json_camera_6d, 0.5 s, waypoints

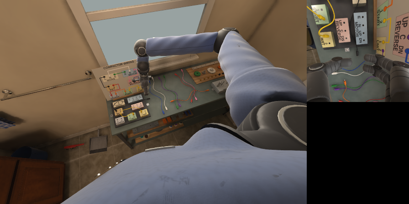R -67 -96 905, -2 49 87, -20 -86 47, 27, tips 0 -26 159, 15 24 160, -15 24 160. Base. Head -19 58. Camera 1733, 0 -52 -85
{"arm": {"position": [-0.067, -0.096, 0.905], "rotation": [-0.980, 0.165, -0.113, -0.199, -0.859, 0.472], "gripper": 0.027, "thumb": [0.000, -0.026, 0.159], "index": [0.015, 0.024, 0.160], "middle": [-0.015, 0.024, 0.160]}, "base": [0.000, 0.000, 0.000], "head": [-0.335, 1.017]}

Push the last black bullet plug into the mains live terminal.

{"arm": {"position": [-0.056, -0.065, 0.975], "rotation": [-0.965, 0.259, -0.048, -0.247, -0.824, 0.510], "gripper": 0.028, "thumb": [0.000, -0.027, 0.159], "index": [0.015, 0.025, 0.160], "middle": [-0.015, 0.024, 0.160]}, "base": [0.000, 0.000, 0.000], "head": [-0.335, 1.016]}
